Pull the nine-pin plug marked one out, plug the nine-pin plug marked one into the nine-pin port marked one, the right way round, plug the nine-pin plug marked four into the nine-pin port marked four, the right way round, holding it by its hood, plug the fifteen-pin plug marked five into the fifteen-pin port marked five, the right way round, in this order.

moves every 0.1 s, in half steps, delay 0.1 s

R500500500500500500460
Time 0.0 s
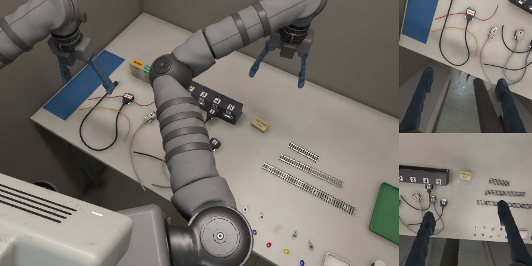C559 R559663394500600500596500472124e487629366 L423672394500600500596500472124e363628341

R515496483496500495460 L492494509501500503500
R537490460490502486460 L478486524505500508500
R559480428482504477500 L458474544509500515500
R574468405476506471500 L440464566513500520500
R575456389470506465460 L426454581516500524500
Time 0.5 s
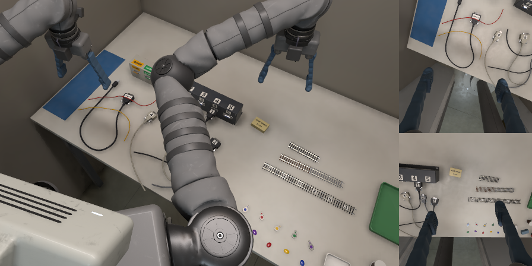C559 R566661387509599494595490471103e488630366 L419669399495600503596506472124e364626341

R570446381467508463460 L420450587516500527500
R558438378464508463462 L416448589518500528500e538480507
R543430378463508465500 L418448590519500531500e544488509
R528422380461508468500 L426454581518500528500
R512414383461510468500 L440462566516500524500
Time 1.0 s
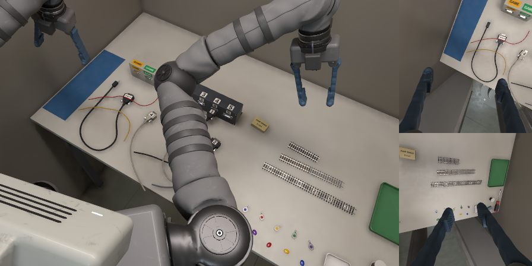C559 R579649362532590471587460472046e489635367 L402659417476596514593526474124e371620342

R496408386458512469500 L458474544511500516500
R478404392457512471500
R459402396457512475500e464518489 L492494509
R441402402457514478500e456516487
R425406408459516479500e450516483
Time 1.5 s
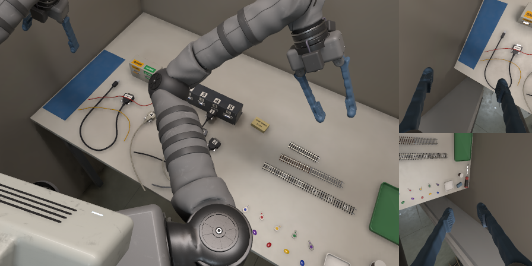C559 R576630339546570445575436481046e485640366 L395655424468593519590536476124e377619343

R411412416461518483500e460532484
R399420425462520485500e477552488
R387428431466524490500e498566492
R376440441469526493500e507570493
R368450448473526495500e511566493
